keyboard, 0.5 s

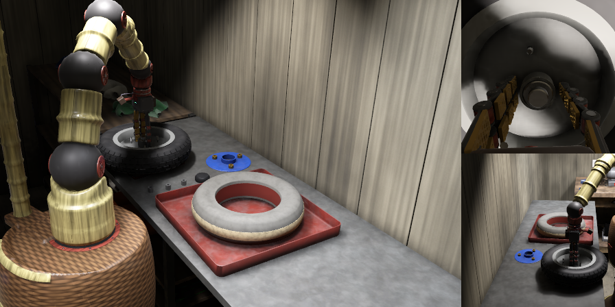R -308 754 1744, 0 100 0, 53 0 -85, 61. Base. Camera 849, 1 42 91, 100 -3 0

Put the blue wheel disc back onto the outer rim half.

> d23 r49 z7
